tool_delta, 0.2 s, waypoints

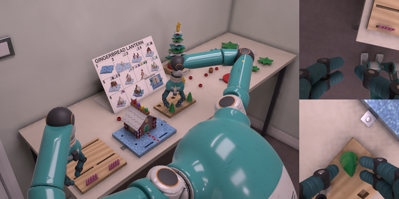R 119 874 1188, -6 100 0, -100 -6 3, 29, tips 0 -24 145, 12 22 146, -12 23 147. L -242 733 609, -1 100 1, 60 -1 80, 15, tips 0 16 145, 12 -16 147, -12 -16 147. Base. Camera 937, 0 58 82, 100 0 0

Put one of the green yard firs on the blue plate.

R500500508500500499499t500501500i500499500m500500500 L500501500500500500501t500500500i500500500m500500499 B501500500
